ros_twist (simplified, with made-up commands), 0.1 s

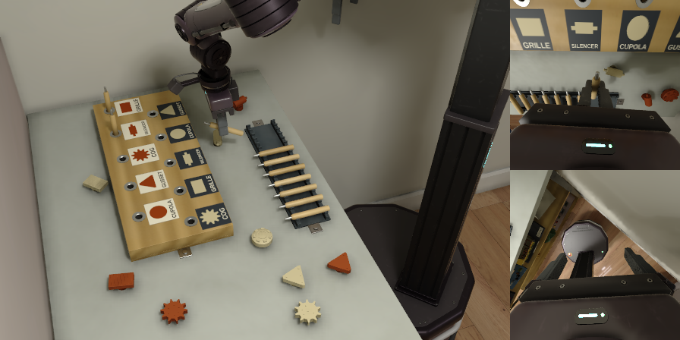R 278 -131 988, 0 0 -100, 0 -100 0, 110. L 377 329 887, -6 -6 -100, 68 -73 0, 11. Base. Camera -206 1250 1788, 34 -64 -69, -88 -48 0

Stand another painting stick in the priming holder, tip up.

right_twist: {linear: {x: 0.000, y: 0.000, z: 0.000}, angular: {x: 0.00, y: 0.00, z: 0.00}}
right_gripper: {position: 0.110}
left_twist: {linear: {x: 0.120, y: 0.094, z: 0.020}, angular: {x: 0.54, y: -0.46, z: -0.12}}
left_gripper: {position: 0.000}
cmd_vel: {linear: {x: 0.000, y: 0.000}, angular: {z: 0.00}}
